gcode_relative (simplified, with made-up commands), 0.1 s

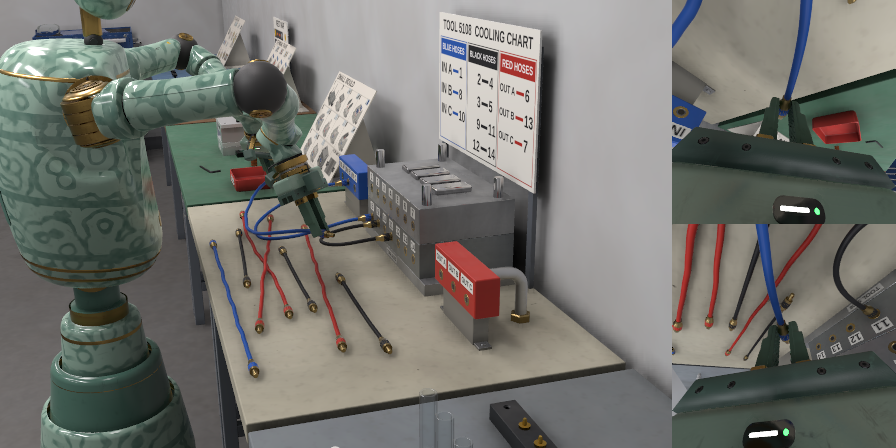R 462 -208 110, 29 -33 -90, 74 67 -1, 14. L 462 326 89, 29 31 -90, -72 69 0, 14. Base. Camera 128 -1771 656, 22 92 -32, 97 -24 -4

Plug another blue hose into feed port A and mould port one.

T1 G91 G1 X9.6 Y14.5 Z5.0 A-0.2 B-0.4 C4.1 S0.2
T2 G91 G1 X9.4 Y-1.7 Z3.4 A0.0 B0.1 C-4.1 S0.4
